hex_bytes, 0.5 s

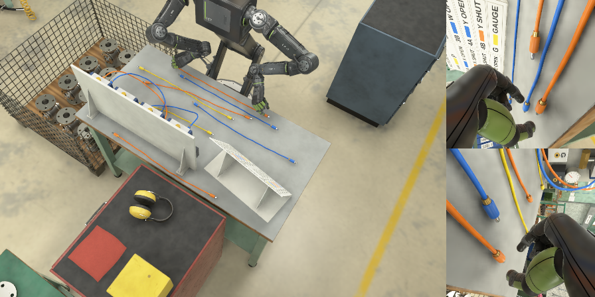R -219 1708 1490, -54 68 50, -69 -1 -72, 18, tips 14 24 124, 15 69 125, 7 44 74, -10 40 66, -21 39 60. L 284 1707 1171, 62 67 -40, 54 0 84, 18, tips 15 -24 125, 15 -70 126, 6 -43 74, -10 -40 66, -21 -39 60. Base. Camera 2550, 3 88 48, 100 -3 0

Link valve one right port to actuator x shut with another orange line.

86C7FA8567EE7FC7EBD118008008008008008008008008008008008008008008008557E5869813803817D05800800800800800800800800800800800800800800800800800800
